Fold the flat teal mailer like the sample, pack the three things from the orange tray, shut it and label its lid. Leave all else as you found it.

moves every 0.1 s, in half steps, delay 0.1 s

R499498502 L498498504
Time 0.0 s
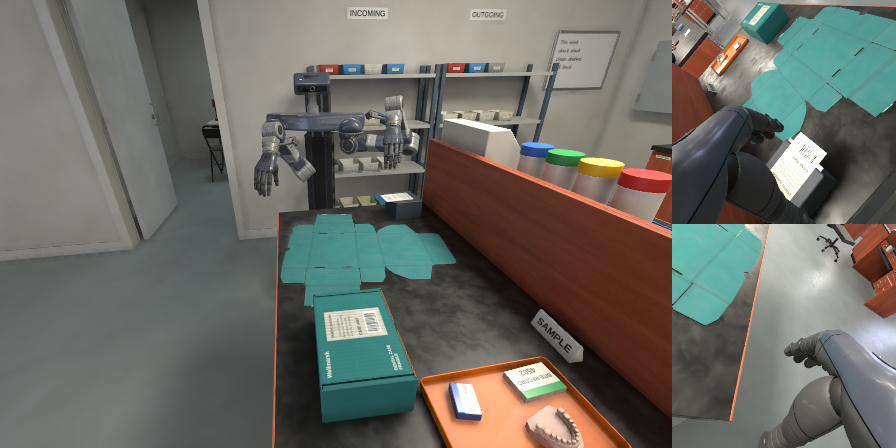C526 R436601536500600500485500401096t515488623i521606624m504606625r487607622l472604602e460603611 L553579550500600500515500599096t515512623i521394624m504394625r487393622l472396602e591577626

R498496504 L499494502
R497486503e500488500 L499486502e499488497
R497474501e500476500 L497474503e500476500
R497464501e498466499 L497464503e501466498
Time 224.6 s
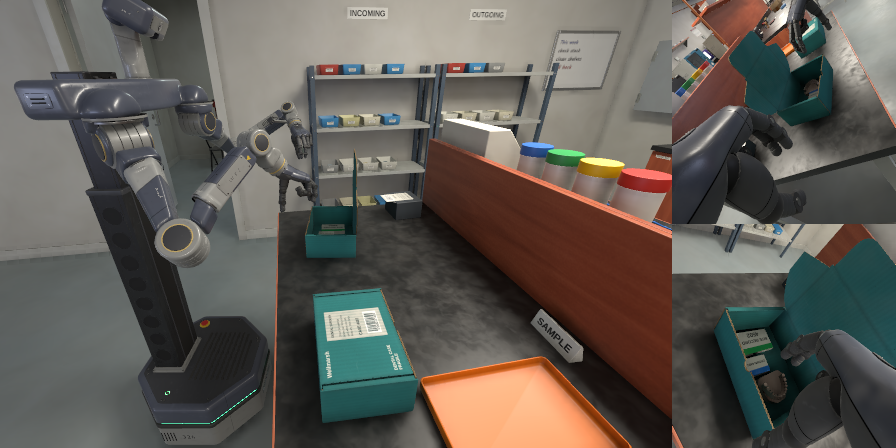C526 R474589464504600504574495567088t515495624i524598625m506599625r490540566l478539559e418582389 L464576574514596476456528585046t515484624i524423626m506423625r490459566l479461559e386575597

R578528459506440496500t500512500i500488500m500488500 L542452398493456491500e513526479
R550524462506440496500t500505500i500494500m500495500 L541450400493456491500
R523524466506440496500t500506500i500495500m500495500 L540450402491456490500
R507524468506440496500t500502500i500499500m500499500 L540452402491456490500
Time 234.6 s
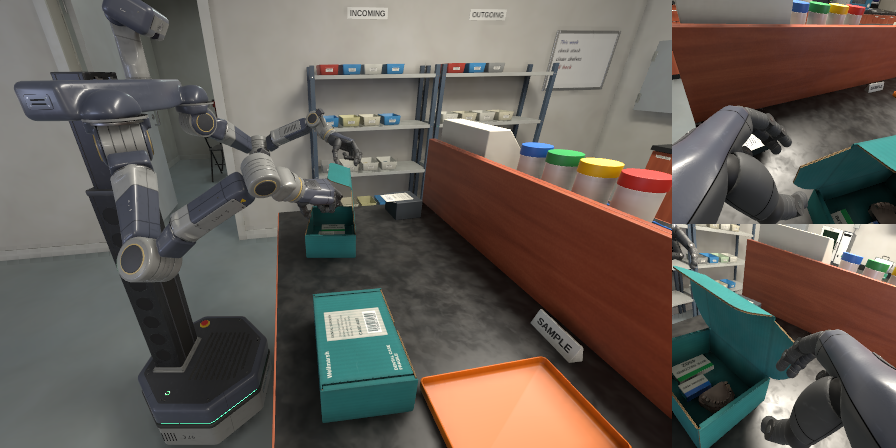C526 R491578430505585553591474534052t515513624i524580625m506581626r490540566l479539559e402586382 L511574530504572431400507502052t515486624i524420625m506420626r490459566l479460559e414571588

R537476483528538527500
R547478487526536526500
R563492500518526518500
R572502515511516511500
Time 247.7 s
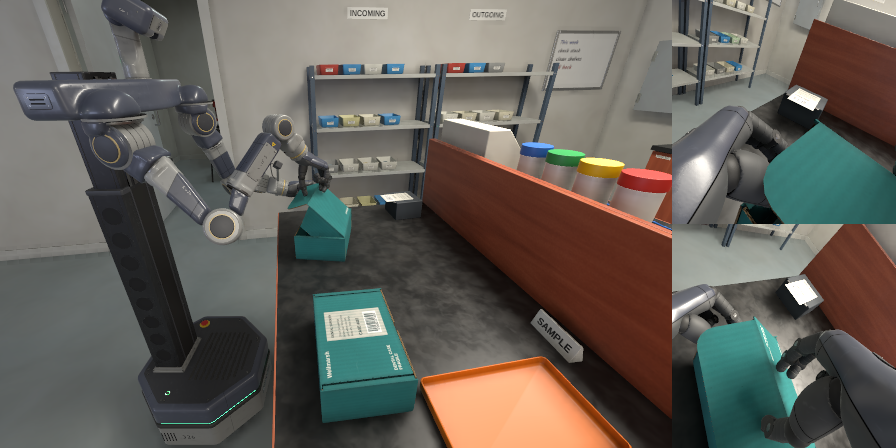C526 R483582478500600500579500561050t515514624i524579625m506579625r490540566l479539559e429586419 L488602504576552461446516417000t519463624i524446627m507451625r490457556l478458551e390604561

R498500499 Lt500502500i500496501m500498500
Lt500503500i500496500m500496500
Lt500504500i500494500m500495500
Lt498513500i499491499m500484500r500500503l501502503
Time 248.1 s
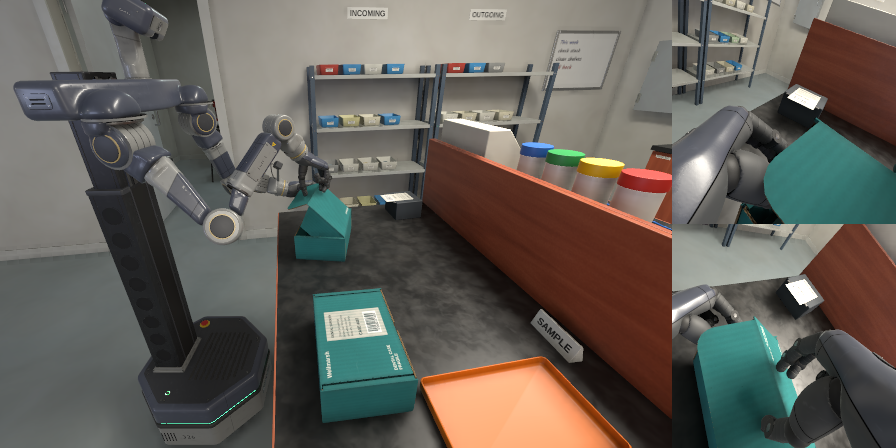C526 R483582478500600500579500561050t515514624i524579625m506579625r490540566l479539559e429586419 L488603504576552461446516417005t519465624i524441628m507449625r490457556l478458551e390604561

Lt496524499i499482499m500481500r500501503l500501503
Lt496534498i500476498m500473501r500502507l501502505
Lt497537496i500477499m500473501r500501503l500501503
Lt499536494i500474498m500474500r500500502
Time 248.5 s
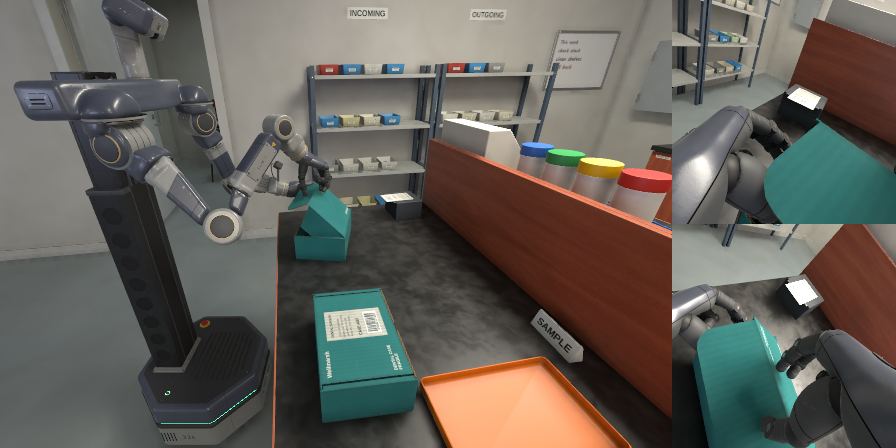C526 R483582478500600500579500561050t515514624i524579625m506579625r490540566l479539559e429586419 L488603504576552461446516417046t516488624i523426627m507428625r490459560l478460554e390604562

Lt498525494i500483499m500483499r500500502l500500502
Lt500508498
Rt501501500 Lr500500502
Lt501497501m499499500r500500502l501500502
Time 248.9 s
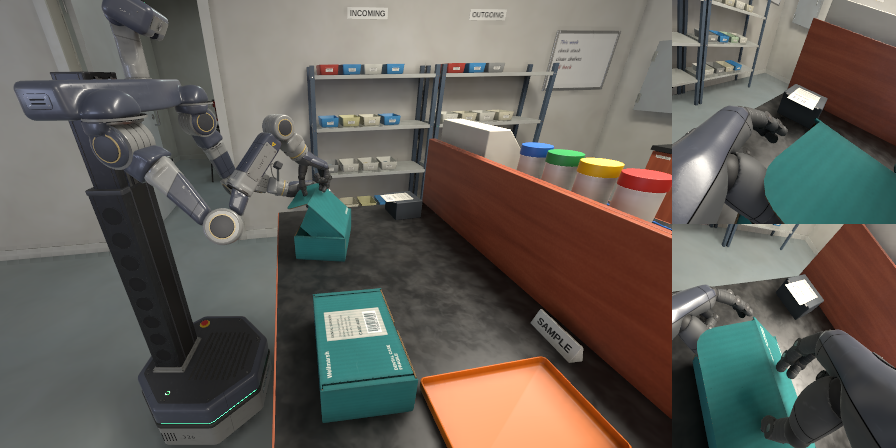C526 R483582478500600500579500561050t515514624i524579625m506579625r490540566l479539559e429586419 L488603504576552460446516417096t514521620i524401626m507402625r490459563l478460557e390604562

Lt501495502r500500502
Lt503493503
Lt503493503r500501501
Lt503494502
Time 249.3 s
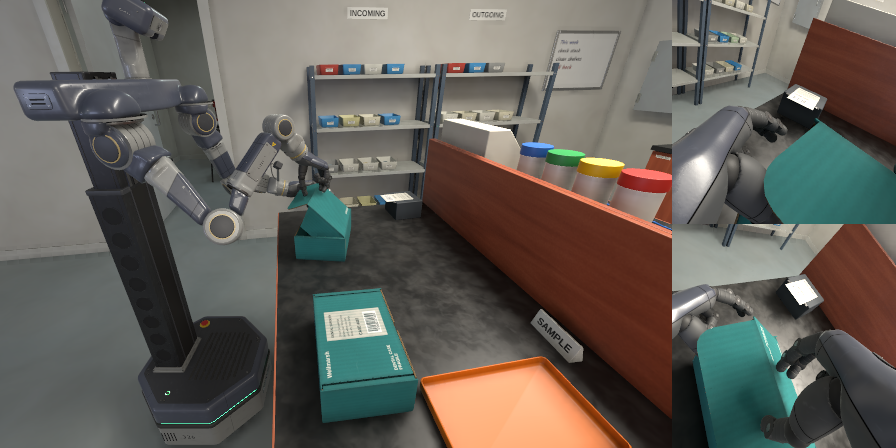C526 R483582478500600500579500561050t515514624i524579625m506579625r490540566l479539559e429586419 L488603504576552461446516417096t515516621i524401626m506401625r490459565l479460559e390604562

Lt501495501
Lt498496501l500501500
Lt498497500e478514476
Lt498498500e455524451
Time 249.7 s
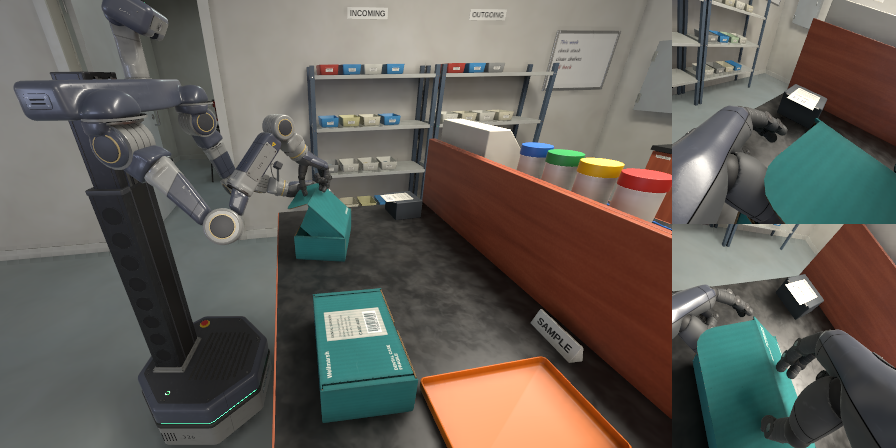C526 R483582478500600500579500561050t515514624i524579625m506579625r490540566l479539559e429586419 L488603504576552461446516417093t517509624i524401626m506401625r490460566l479461559e390604562

Le449524440
Lt499499500e451520436
Le452516433
Lt500498500e457512432
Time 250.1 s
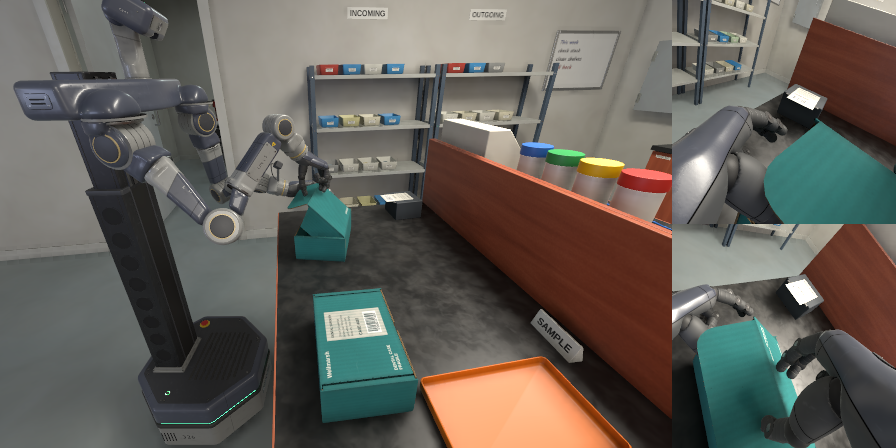C526 R483582478500600500579500561050t515514624i524579625m506579625r490540566l479539559e429586419 L488603504576552460446516417091t515507624i524401626m506401625r490460566l478461559e379609550

Le466506445
Le480502466
Lt501500500e492500484
Le497500492
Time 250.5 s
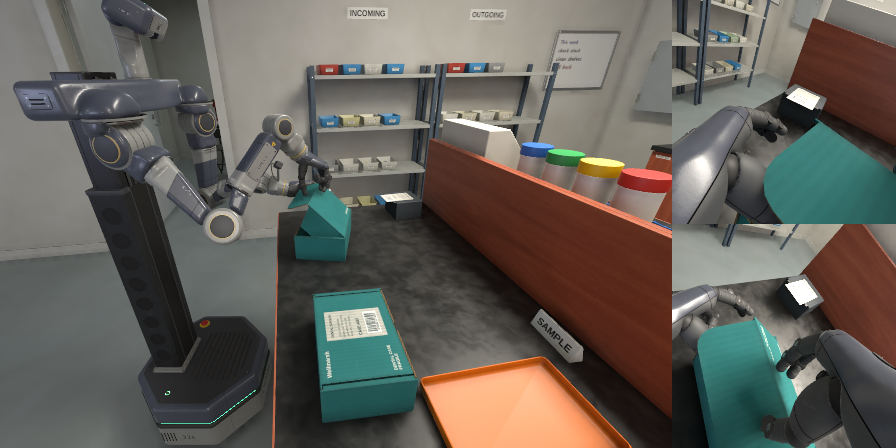C526 R483582478500600500579500561050t515514624i524579625m506579625r490540566l479539559e429586419 L488602504576552460446516417089t515505624i524401626m506401625r490460566l478461559e371610538

hold
L478486511e468498472
Rt501501499 L446464532e416486426
L434462561
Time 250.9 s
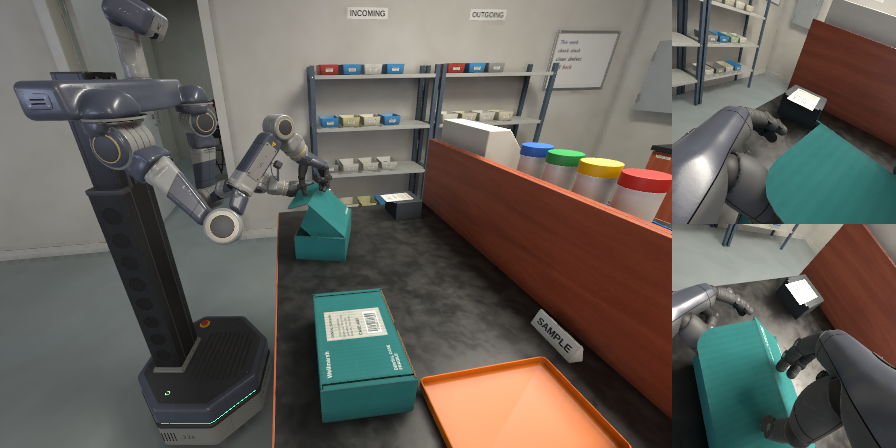C526 R483582478500600500579500561051t515514624i524579625m506579625r490540566l479539559e429586419 L487601505576552460446516417089t515505624i524401626m506401625r490460566l478461559e368610534

L459476594t500502501
Rt501501500 L492488598507506503500t500501501
Rt500500501 L518490587516520509500
Rt499499501 L534484559524532514500t500499500
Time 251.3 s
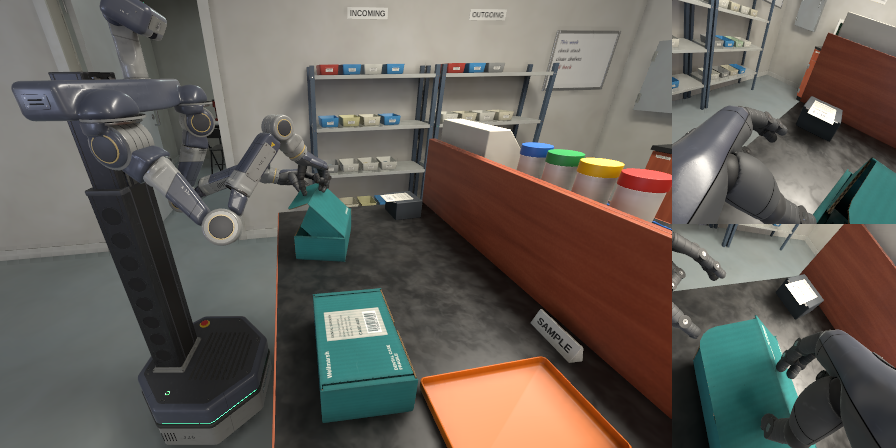C526 R483582477500600500579500561049t516515624i523579625m506579625r490540566l479539559e429586419 L478596522574554460444517419091t515507625i524401626m506401625r490460566l478461559e354606523

L539476525530542517500
L543474505534546516500
R496500498 L545472501534546516500
L548470500534546518500
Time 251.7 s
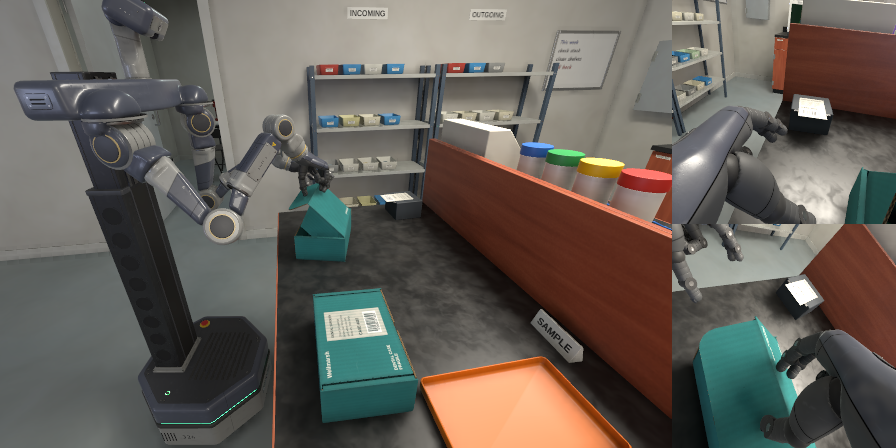C526 R483583478500600500579500561050t515514624i523579625m506579625r490540566l479539559e429586419 L487592530554570454421524444090t515506625i524401626m506401625r490460566l478461559e375610537

Rt499500500 L549468501534546518500
R497500501500506500500 L551468502534546516500
R495500502501516498500 L554468501534546516500
R491500505502524496500 L550470495531548513500e598422562
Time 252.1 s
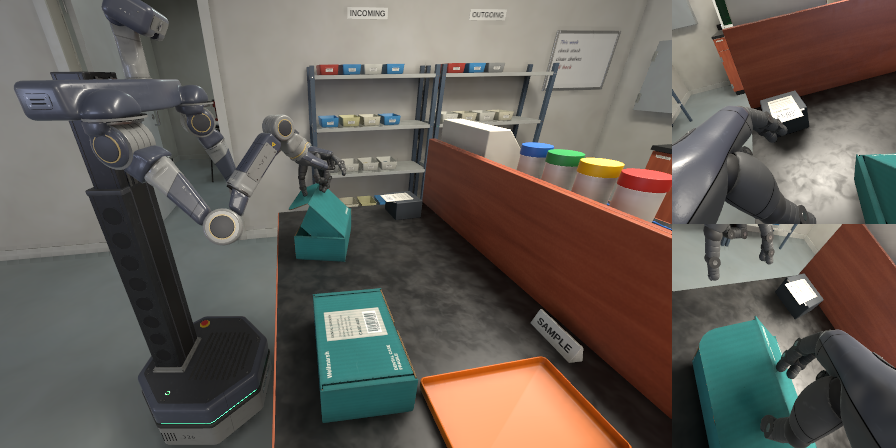C526 R483583478500600500580500560050t515514624i523579625m506579625r490540566l479539559e429586419 L497587530528588460404522482090t515506625i524401626m506401625r490460566l478461559e402602556

R491500507502526496500 L544478488528550510500
R491498505502526496500 L535492484524552504500
R491498505500524496500t501500500e502500505 L526506474519554497500
R491500505500524496500 L524514469516556493500
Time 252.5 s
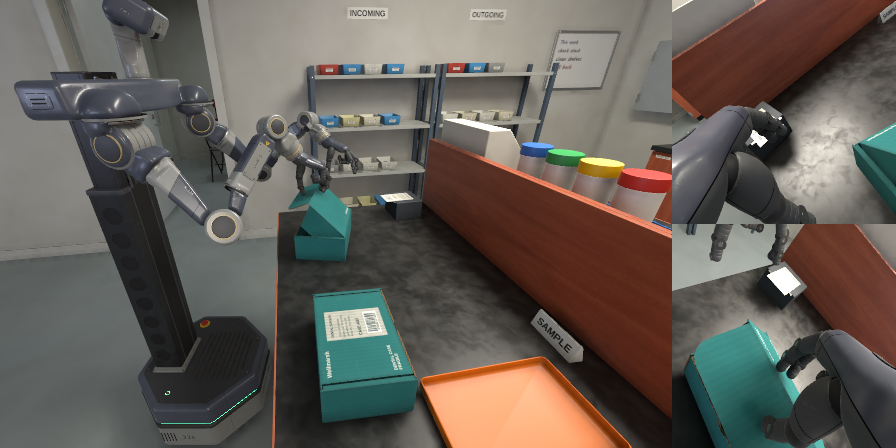C526 R482583479503600501590497543050t514514624i523579625m506579625r490540566l479539559e428587421 L507583529507596475404514524090t515506625i524401626m506401625r490460566l478461559e420586566

R493500506502526496500 L523514466516558493500
R492500508501526498500 L524514462515558495500
R492500508501524498500 L527514461515556495500
R493500506502524496500i501500500 L528516458516556493500
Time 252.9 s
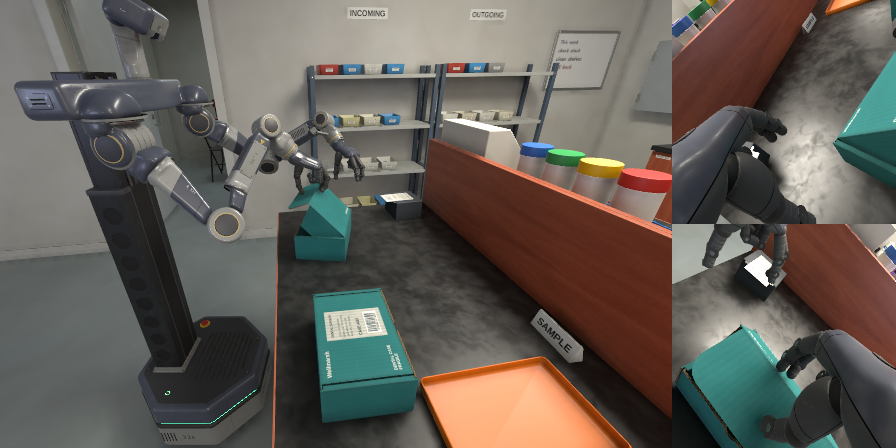C526 R481583481505600501597495525050t515514624i523579625m506579625r490540566l479539559e428587424 L512587522501599484424511564090t515506625i524401626m506401625r490460566l478461559e429578565

R495500507502526496500 L526518452516558493500
R495498507500526496500 L517530442511550494500
R495498507500524496500 L502548432508534497500
R495500507501524498500 L489568428505518498500
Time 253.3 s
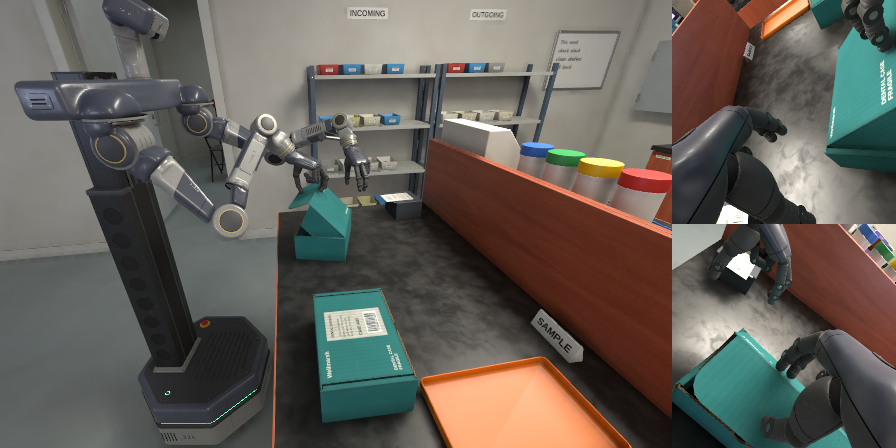C526 R480583483508600500600492505051t515514624i524580625m506579625r490540566l479539559e429587428 L518592511501600495457505590090t515506625i524401626m506401625r490460566l478461559e439567556

R495500507501526498500 L480580433
R496498505502520496500i499499500 L479580452
L486572477e484528491
L492552492
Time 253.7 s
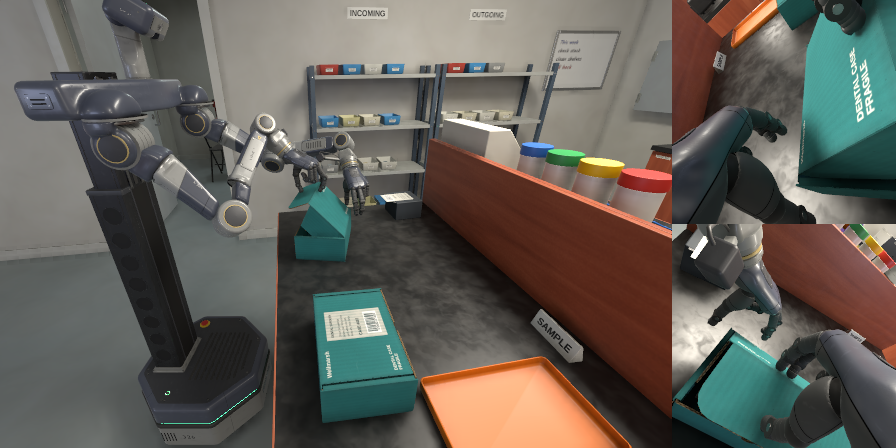C526 R480583484511599499599489487051t515514624i524580625m506580625r490540566l479539559e429586432 L515608498501600497465503594090t515506625i524401626m506401625r490460566l478461559e437574549

L496524500
hold
hold
hold
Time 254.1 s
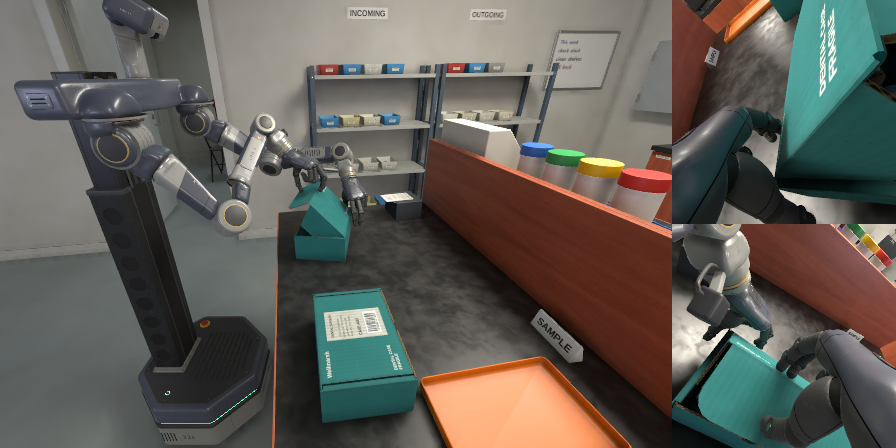C526 R480583484511599499599489487051t515514624i523579625m506580625r490540566l479539559e429586432 L514616497501600497465504593090t515506625i524401626m506401625r490460566l478461559e436577549

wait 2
Rm500499500 L497496497
Ri501500500
L496496498
hold
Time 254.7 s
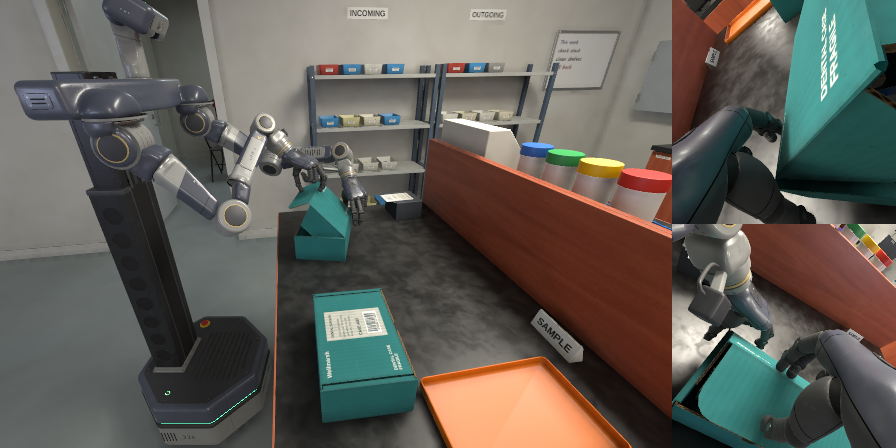C526 R480583484511599499599489487051t515514624i524579625m506580625r490540566l479539559e429586432 L514615496501600497465504593090t515506625i524401626m506401625r490460566l478461559e436577549

hold
R496508500497500486500 L487498499
R492518499495500470500i499499500 L480498501
R490520498495500465500 L484498502
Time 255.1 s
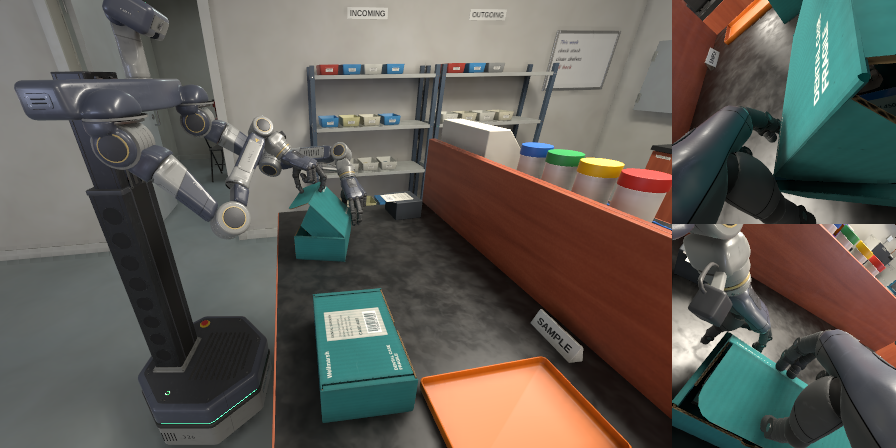C526 R480584484518598498598482487051t515514624i524580625m506579625r490540566l479539559e428587432 L513615496501600497465504593090t515506625i524401626m506401625r490460566l478461559e435577550

R492522499495500465500e463532470
R496528498497500466500t499500500e459532468
R503536499498500469500
R512540498498500480500
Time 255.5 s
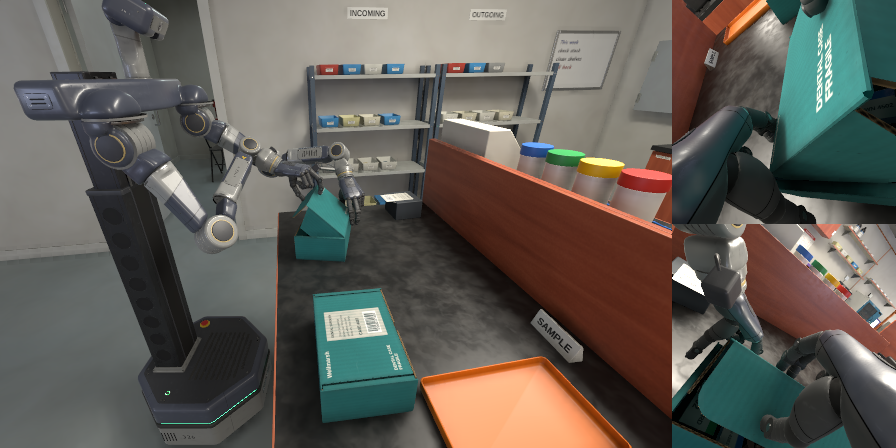C526 R480589484543590495590457488050t515514624i523579625m506579625r490540566l479539559e420595425 L512615497501600497464504593090t515506625i523401625m506401625r490460566l478461559e434579551

R519538497
R514524497 Li501500500
R505512498t500501500
hold
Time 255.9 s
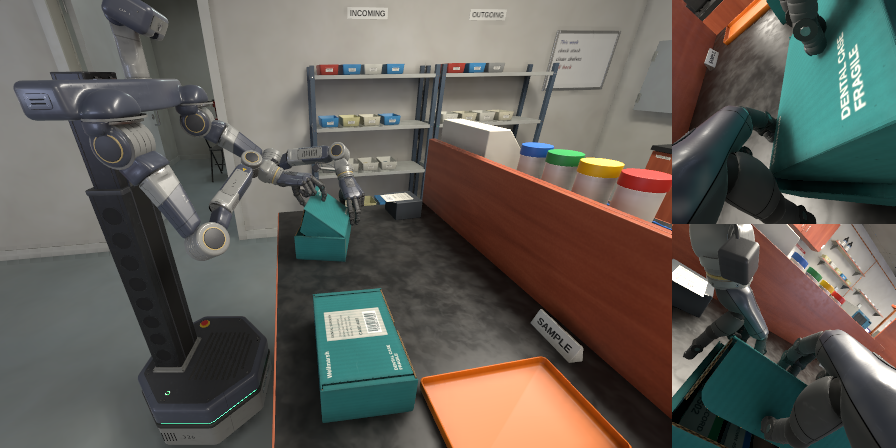C526 R483595484548587494587452489051t515513624i523579625m506579625r490540566l479539559e414599423 L512615497501600497464504593090t515506625i523400625m506401625r490460566l478461559e434579550

hold
R494518498499500497500
R487534499i501500500
R487536499502500510500t500502500 Li501501500
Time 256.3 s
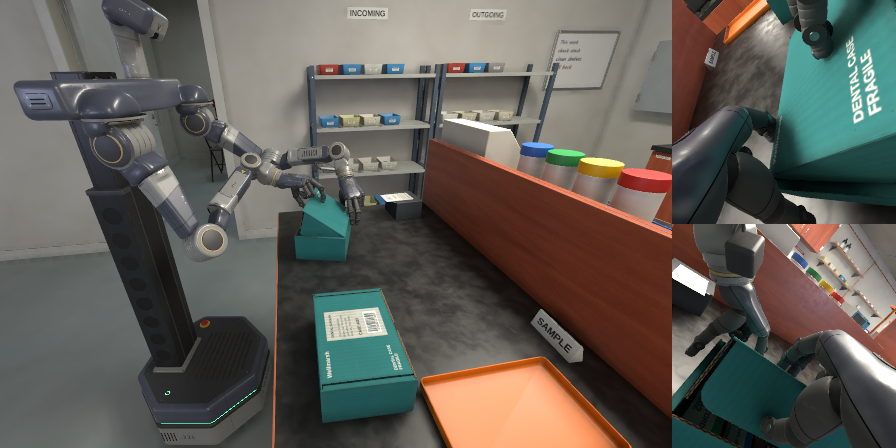C526 R482597484549587494586450489052t515513624i523579625m506579625r490540566l479539559e413599422 L512615497501600497464504593090t515506625i524400625m506401625r490460566l478461559e434579550

R490530498503500523500
R494520498503500529500t501504500
R496510498504500532500
R494504500504500532500t501500500i499499500
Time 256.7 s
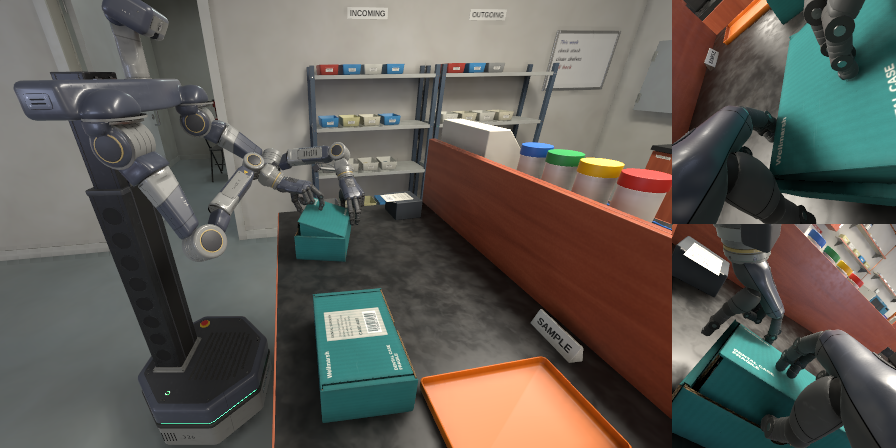C526 R480602484535594496593465488050t515515624i524579625m506580625r490540566l479539559e412600423 L512615497501600497464504593090t515506625i524401625m506401625r490460566l478461559e434579550

R494504500504500532500t500499500i499500500
R494510500503500529500e527482507
R494516500503500525500
R494524500501500518500m499496499
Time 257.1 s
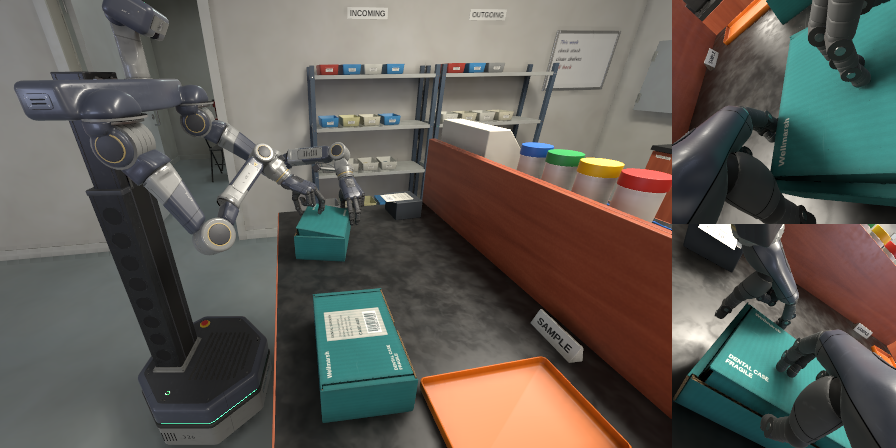C526 R478604484513599498598487488051t515515624i523579625m506581625r490540566l479539559e418596425 L512615497501600497465504593090t515506625i524401625m506401625r490460566l478461559e434579550

R496526500502500510500 Li499500500
R496518498
hold
Rm501501501 L498500499
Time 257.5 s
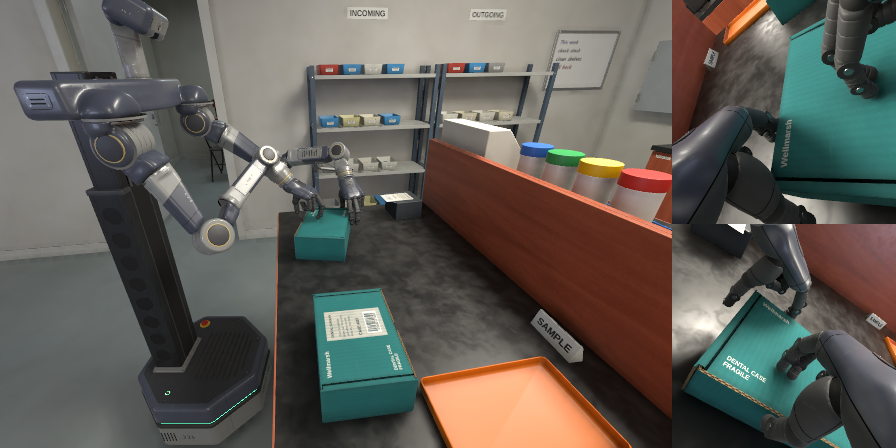C526 R477608484507600500599493488050t515515624i523580625m505578625r490540566l479539559e417597426 L511615497501600497465504593090t515506625i524401625m506401625r490460566l478461559e434579551

hold
R498498499t500504500i500496500m501497501 L500492500t500496500i500504500m500504500
R492462492t500505500i500489500m501496501 L507452503t500488500i500512500m500512500
R485422483500498500500m500495500 L513410510498496499500i500512500m500512500
R481414457501492498500t500504500i500495500m500494500 L501396529495488496500t499490500i500511500m500512500
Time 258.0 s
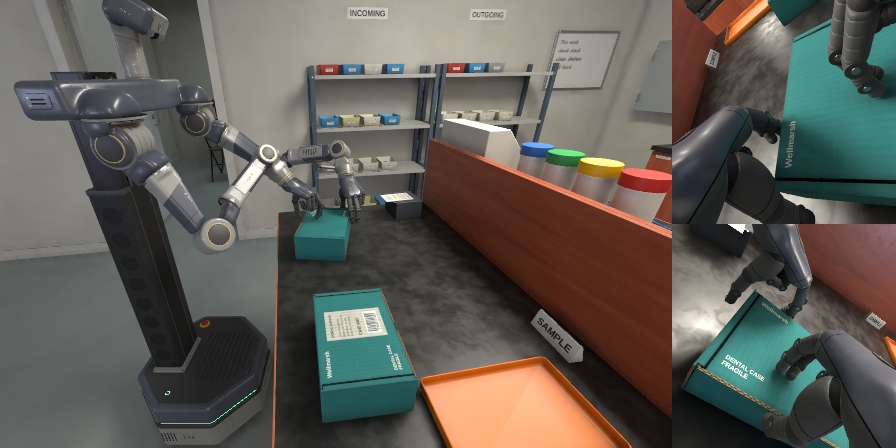C526 R477605484507600499599493488044t515517624i524576625m507576626r490540566l479539559e418596426 L512611497501600497464504593080t516501625i524406626m506406625r490460566l478461559e435577551

R476430432499486497500t500504500i500498500m500495500 L483406547492476494500t499490500i500512500m500512500
R478454413499482497500t500504500e480508444 L473426560488464493500t500489500i500512500m500512500
R480476403499478497500t500502500i500498500e458520435 L475444565485458489500t500491500i500512500m500512500
R482486397500476496500t500506499i500496499m500496499r500500499l500500499e441526439 L496464557486454486500t500491500i500505500m500505500
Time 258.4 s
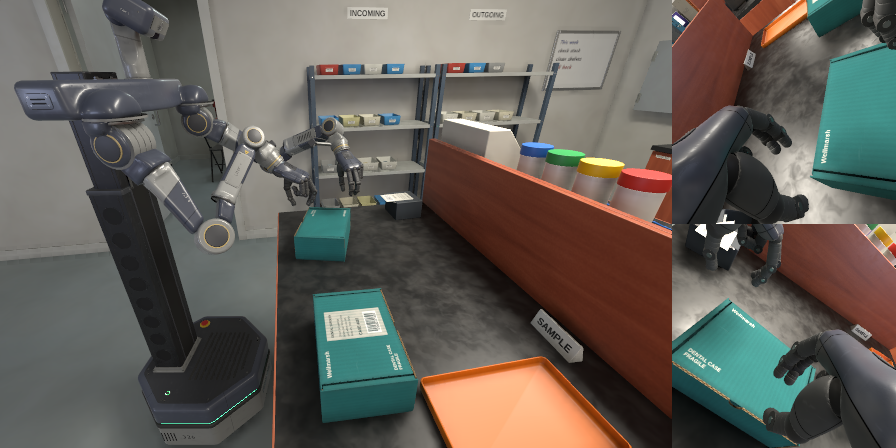C526 R472590470509600500600491497033t516522625i524570625m507570626r490540566l479539559e419595419 L511591506507599491449511585050t515487625i524422626m506422625r490460566l478461559e432577558

R482488397502476496500t499501500i501500500m499500500r500501500l500500501 L517480544491452485500t500491500i500505500m500505500e467528517
R482488397501476498500i500501500m500501500r500501500 L532492533493452484500t500498499
R482488397499476497500r500500501l500500501 L541498528493452484500t501494499i500506499m500506499r500499498l501499499
R482488397500476496500 L547502524493452484500t500498500i500501500m500501500r500499500l501500500
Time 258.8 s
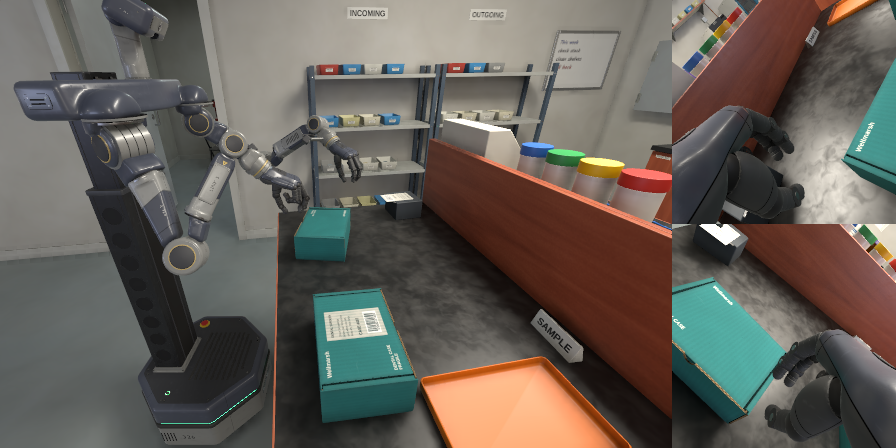C526 R468587448511599503598489516029t515525624i524568625m506569625r490541566l478539560e405600408 L514585517522597488424525560033t515478625i524430626m506429625r490460566l478461559e424585563

R481488404500478496500 L552506521494452482500t500493499i500502499m500502499r500500499l500500499
R488492441499486497500 L553508520494452482500t499500500i500498500m500499500r500500501l500500501
L553508520496452483500t500501500
L554506522496450483500
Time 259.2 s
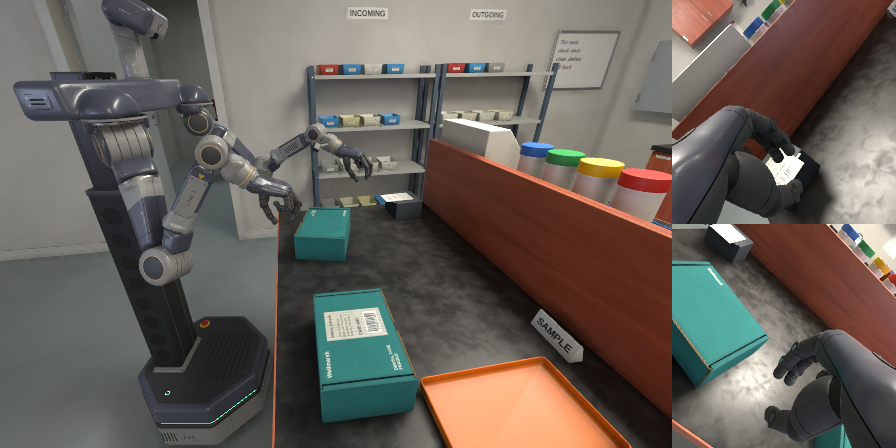C526 R465584429514599505594485530030t515524625i524569625m507570625r490540567l478539560e396602403 L526586522537593494411537528026t515473624i524432625m506432625r490460565l479461559e422589558

L554506520494450482500
R497500501500500500500 L553508520495452481500
L550506516496456483500
R498498499 L529502508498472490500
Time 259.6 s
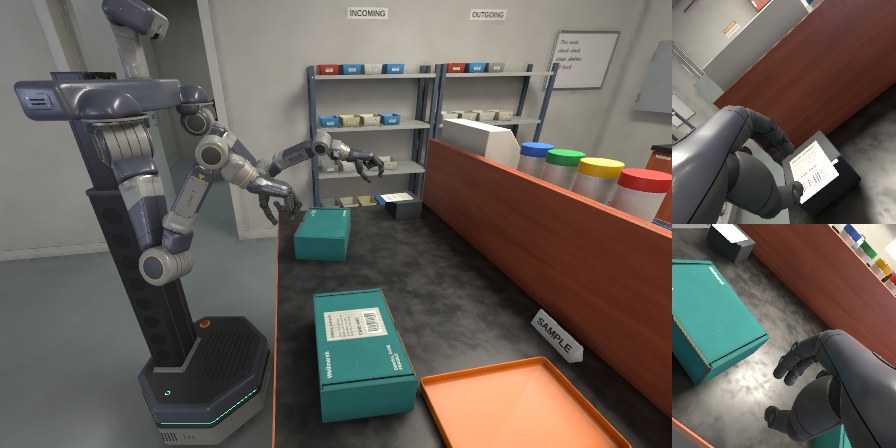C526 R465585429513599504594486531030t515524625i524569625m507570625r490540567l478539560e396602403 L539588528549587506413549493029t515475624i524431625m506431625r490460566l479461560e425589549

hold
L499500502501498498500
hold
L497500501
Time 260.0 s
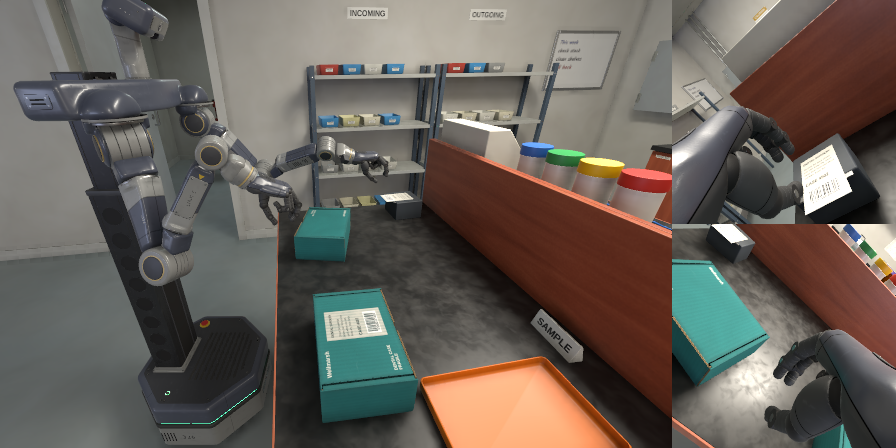C526 R465584429513599505594486531030t515524625i524569625m507570625r490540567l478539560e396602403 L543588529552585511417553481029t515475624i524431625m506431625r490460566l479461560e427588546

hold
hold
L496538500503498486500
L495578502507498473500
L504590502508500471500
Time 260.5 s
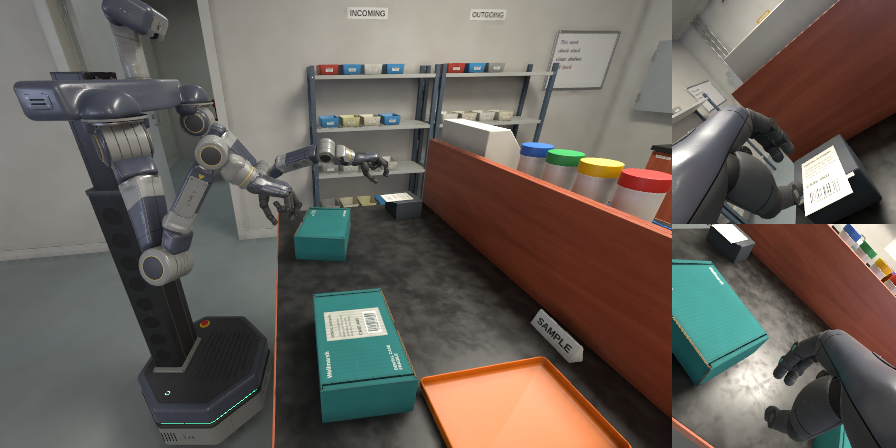C526 R465584429513599505594486531030t515524625i524569625m507570625r490540567l478539560e396602403 L543591529555582513420557481029t515475624i524431625m506431625r490460566l479461560e424591545

L516580504506502474500e479516489
L524558504503502486500e505496493
L530532506
L521508507
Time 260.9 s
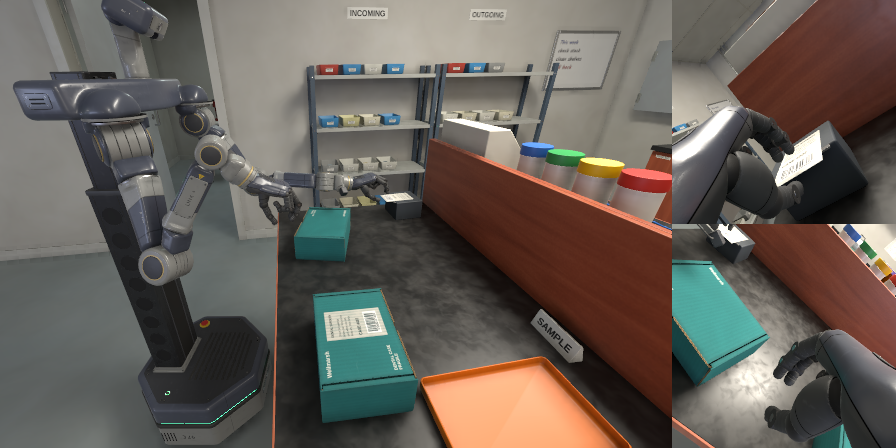C526 R465584429513599504594486531030t515524625i524569625m507570625r490540567l478539560e396602403 L547608530568571516430570485029t515475624i524431625m506431625r490460566l479461560e419595543

L506500502
hold
L497496501
Lt500497500i500502500m500502500
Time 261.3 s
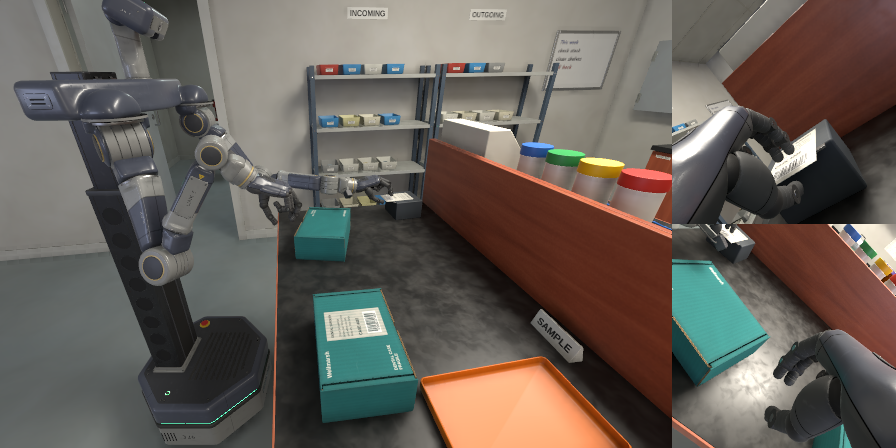C526 R465584429513599505594486531030t515524625i524569625m507570625r490540567l478539560e396602403 L550610530569571516431570485029t515475624i524431625m506431625r490460566l479461560e421594542

R508502506500494500500 Lt500496500i500504500m500504500
R518504509500488500500 Lt500496500
R522504509499484502500 Lt500496500i500504500m500504500
R524504510499484502500 Lt500497500i500504500m500504500
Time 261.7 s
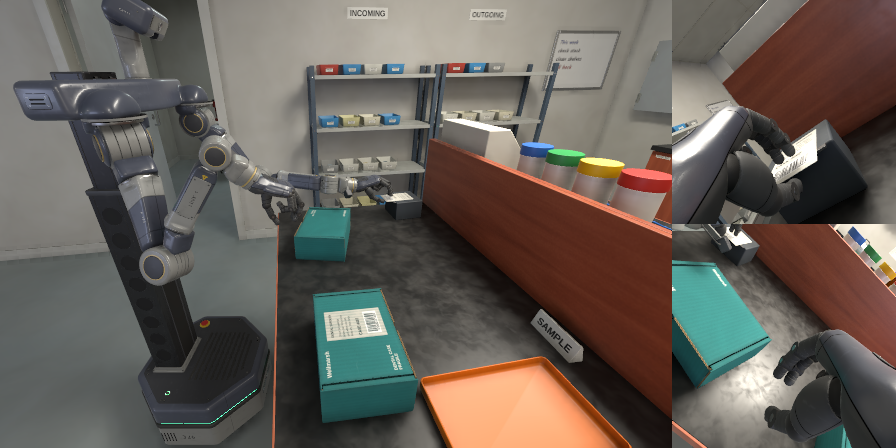C526 R468585430513599505593486535030t515524625i524569625m507570625r490540567l478539560e397601403 L550609531569571516431570485023t515472624i524434625m506434625r490460566l479461560e421594542

R523504512500486500500 Lt500497500i500504500m500504500
R521504511500486500500 Lt500497500i500504500m500504500
R521504511498484499500 Lt500497500i500504500m500504500
R524504510498484499500 Lt500496500i500504500m500504500
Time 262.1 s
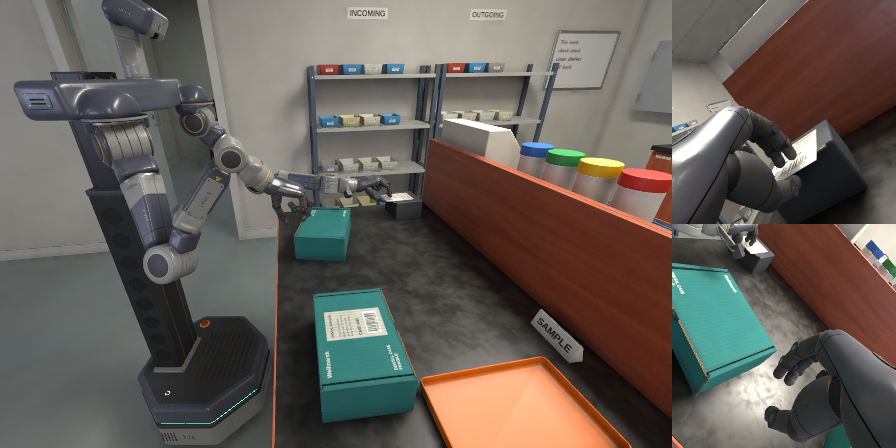C526 R473586432511599506588487546030t515524625i524569625m507570625r490540567l478539560e401599401 L550609531569571516431570485014t515468624i524439625m506439625r490460566l479461560e421594542

R524504510500486500500 Li500504500m500504500
R521504511500486500500 Lt499496500i500504500m500504500
R521504511500486500500 Lt499496500i500504500m500504500
R521504511500484500500 L497496501t499500500i500505500m500499500
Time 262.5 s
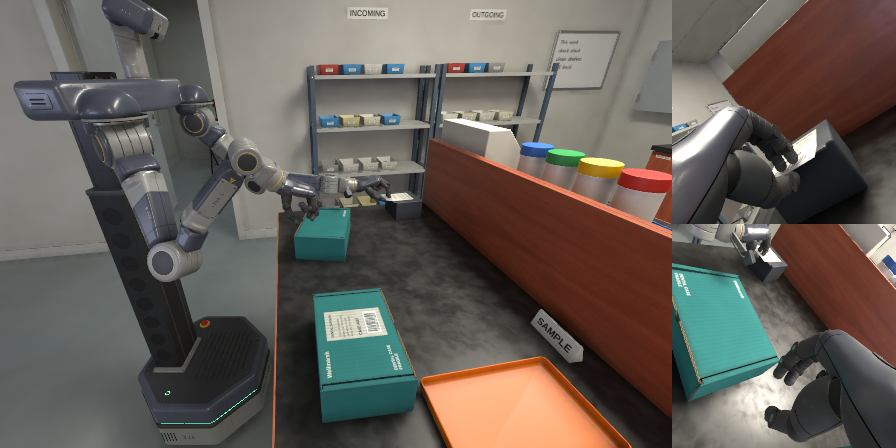C526 R479587434510599506582488556030t515524625i524569625m507570625r490540567l478539560e405597400 L550609531569571516431570485006t515465624i524443625m506444625r490460566l479461560e421594542

R523504512500484500500 L506480502t500501500i500503500
R524504510500486500500 L516462504t501495499i499501499m500502499
R524506510497486501500 L521450507t501490497i499502498m500505498r500500498l500500498
R521504511497486501500e522482489 L519448506t501488496i499503498m500507498r500500497l501500497
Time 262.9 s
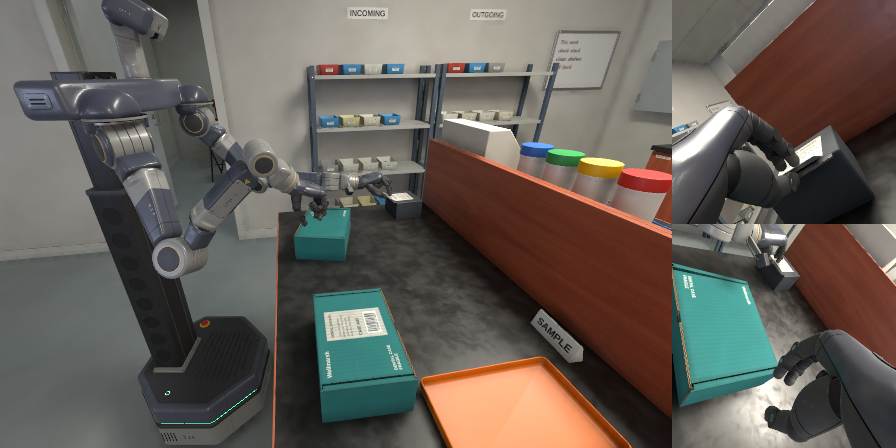C526 R484589436509599507575489565030t515524625i524569625m507570625r490540567l478539560e409594399 L552605531569571516431570485004t515464624i524447625m506444625r490460566l479461560e423592542

R521504511500486500500 L519446506
R522504509500484500500 L517448505i499504499r500500497l501499497
R523504512500484500500 L516448504r500500497
R523504512500486500500 L511448505l500500498
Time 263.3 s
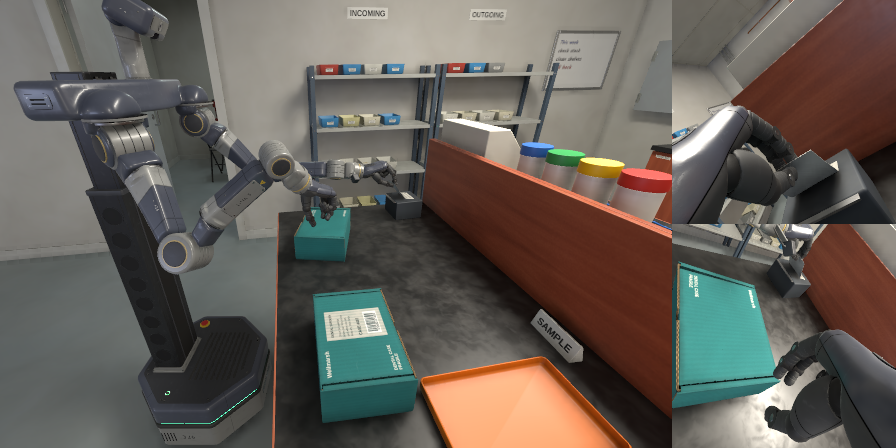C526 R490590439507600507567490574030t515524625i524569625m507570625r490540567l478539560e414590397 L557594532569571516431570485000t516459623i523447624m506447624r490460563l479460556e428587543

R521504511500486500500 L507446505r500500497l500500498
R521502511500484500500 L505444504l500500498
R522504509498484499500 L504444502
R522504509498486499500 L504448502i499504498r500499498l500499498
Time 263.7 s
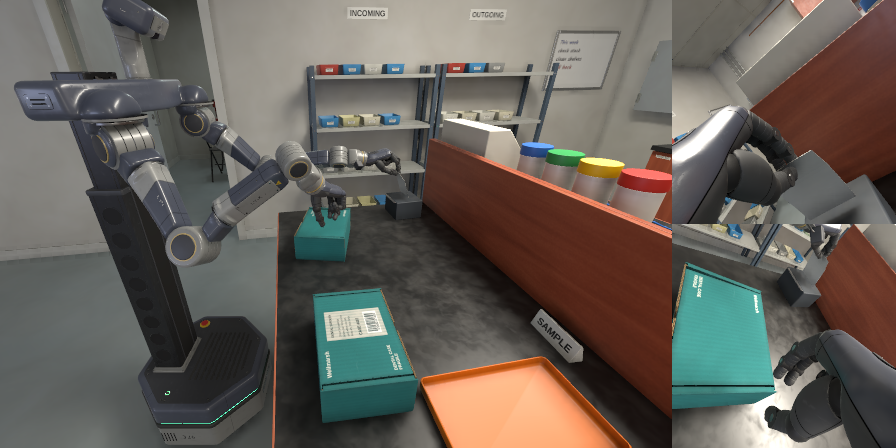C526 R495591441505600508558491581030t515524625i524569625m507570625r490540567l478539560e419586398 L559583533569571516431570485000t515459623i523447625m506447624r490460559l479460554e432583544

R512502507500492500500 L502466501
R503500503
Lr500499499l500499499
hold
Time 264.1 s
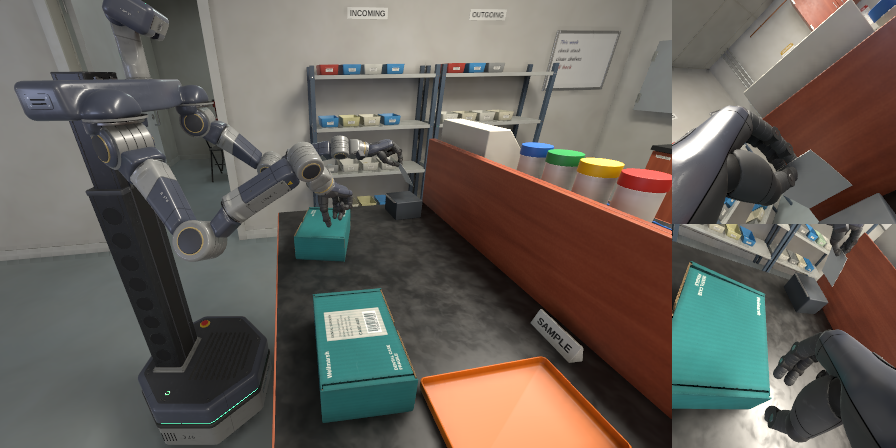C526 R499592442505600508552491585030t515524625i524569625m507570625r490540567l478539560e422584398 L560576533568571516431570485000t515459623i523448624m506447624r490459557l478459552e434580544

hold
Lt501493498i500504499m500504498r499499499
R497498501
L497500503
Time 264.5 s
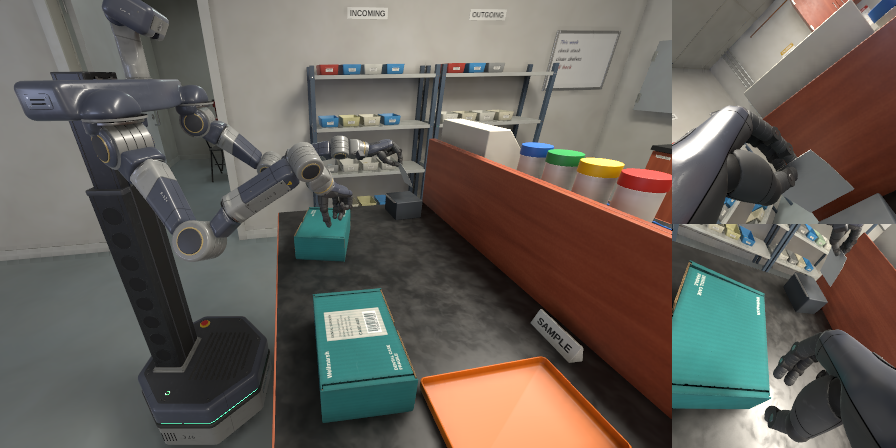C526 R499592442505600508552491585030t515524625i524569625m507570625r490540567l478539560e422584398 L560576533569571516431570485000t515459623i523447624m506447624r490458556l478458551e434580544

hold
hold
hold
L455496479501506498500
